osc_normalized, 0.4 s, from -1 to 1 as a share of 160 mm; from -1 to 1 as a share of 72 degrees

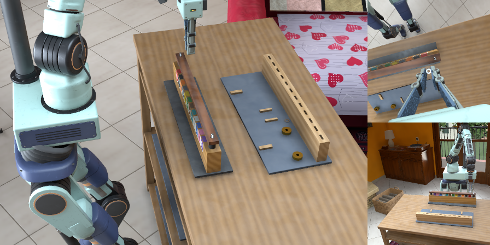R 423 213 171, 0 0 -100, 1 100 0, 15. Base. Camera 57 -1341 1169, 17 76 -63, 97 -22 -1

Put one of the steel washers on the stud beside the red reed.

[-0.130, 0.150, -0.090, 0.000, 0.000, 0.000, 0.84, 0.000, 0.000, 0.000]
